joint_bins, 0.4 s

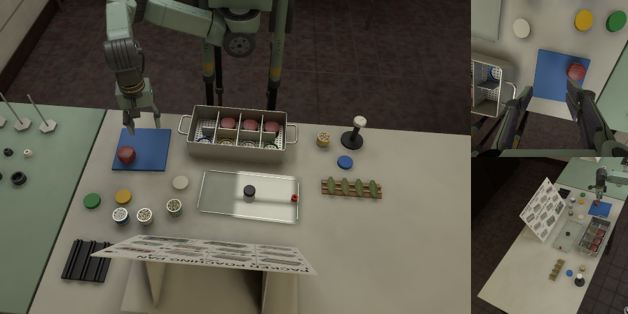R joints 83 112 -73 98 -65 103 6, 634 -228 138, -1 0 -100, 27 -96 0, 60. Torso joints 609. Base. Camera 1271 94 933, -57 -6 -82, -10 99 0

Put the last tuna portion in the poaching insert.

123 118 112 107 112 122 161 128 128 128 128 128
